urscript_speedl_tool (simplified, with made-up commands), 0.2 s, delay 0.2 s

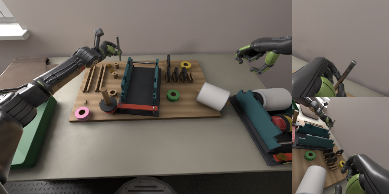R 351 325 390, -19 98 6, -69 -18 71, 17, tips 17 24 107, 17 69 107, 6 44 74, -10 40 66, -21 39 59. L -132 418 640, 74 51 44, 51 1 -86, 0, tips 18 -35 106, 19 -55 108, 6 -45 63, -10 -41 57, -22 -42 51. Base. Head 0 52. Camera 546, 0 79 62, 100 0 0

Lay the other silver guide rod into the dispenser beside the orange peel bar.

right: speedl(in_tool([0.000, 0.000, 0.000, 0.00, 0.00, 0.00]), a=5)
right: rq_move(209)
right: set_thumb([0.000, 0.000, 0.000])
right: set_index([0.000, 0.000, 0.000])
right: set_middle([0.000, 0.000, 0.000])
right: set_ring([0.000, 0.000, 0.000])
right: set_little([0.000, 0.000, 0.000])
left: speedl(in_tool([0.072, 0.170, -0.110, -0.28, -0.61, 0.25]), a=5)
left: rq_move(255)
left: set_thumb([0.000, 0.000, 0.000])
left: set_index([0.000, 0.000, 0.000])
left: set_middle([0.000, 0.000, 0.000])
left: set_ring([0.000, 0.000, 0.000])
left: set_little([0.000, 0.000, 0.000])
set_base([0.000, 0.000, 0.00])
set_head([0.00, 0.00])
